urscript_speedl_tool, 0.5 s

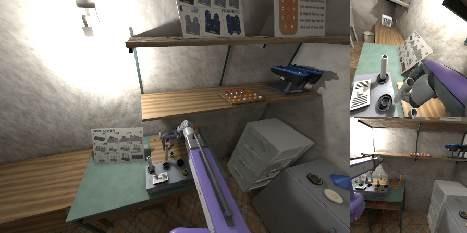R -60 671 525, -15 95 -28, -89 -1 46, 18, tips 15 28 122, 24 61 122, 6 61 123, -7 28 64, -17 30 56. Base. Camera 922, 0 60 80, 100 0 0

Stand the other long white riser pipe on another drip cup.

speedl(in_tool([0.074, -0.020, 0.035, 0.15, 0.00, -0.48]), a=5)
rq_move(247)
set_thumb([0.000, 0.000, 0.000])
set_index([0.000, 0.000, 0.000])
set_middle([0.000, 0.000, 0.000])
set_ring([0.000, 0.000, 0.000])
set_little([0.000, 0.000, 0.000])
set_base([0.000, 0.000, 0.000])
